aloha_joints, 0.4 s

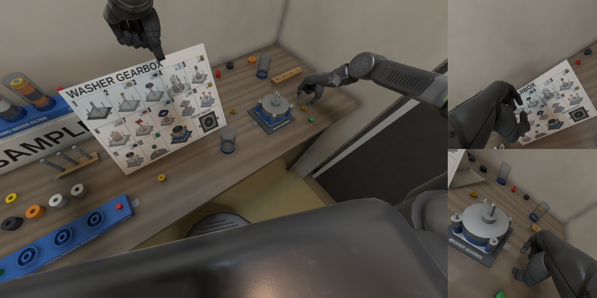R joints 82 73 -97 81 108 -39 -23, 507 -447 71, -3 7 -100, 93 37 0, 21, tips 15 22 124, 15 71 125, 6 44 74, -10 40 66, -21 39 59. L joints 123 22 -96 103 83 -98 103, 458 56 343, 0 -1 -100, -91 -42 0, 6, tips 17 -32 106, 18 -62 108, 6 -44 75, -10 -40 66, -22 -39 59. Torso joints 313. Base. Head -12 59. Camera 71 -17 567, 48 -10 -87, -21 -98 0
[2.139, 0.377, -1.670, 1.804, 1.454, -1.713, 1.795, 0.06, 0.017, -0.032, 0.106, 0.018, -0.062, 0.108, 0.006, -0.044, 0.075, -0.010, -0.040, 0.066, -0.022, -0.039, 0.059, 1.431, 1.277, -1.694, 1.414, 1.879, -0.686, -0.396, 0.22, 0.015, 0.022, 0.124, 0.015, 0.071, 0.125, 0.006, 0.044, 0.074, -0.010, 0.040, 0.066, -0.021, 0.039, 0.059, 0.313, 0.000, 0.000, 0.000, -0.208, 1.027]

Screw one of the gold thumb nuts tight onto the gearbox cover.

[2.139, 0.378, -1.670, 1.805, 1.454, -1.713, 1.794, 0.06, 0.017, -0.032, 0.107, 0.018, -0.062, 0.108, 0.006, -0.043, 0.074, -0.010, -0.040, 0.066, -0.021, -0.039, 0.059, 1.361, 1.264, -1.676, 1.335, 1.928, -0.644, -0.571, 0.22, 0.015, 0.022, 0.124, 0.015, 0.072, 0.125, 0.006, 0.043, 0.074, -0.010, 0.040, 0.066, -0.021, 0.040, 0.059, 0.313, 0.000, 0.000, 0.000, -0.208, 1.027]
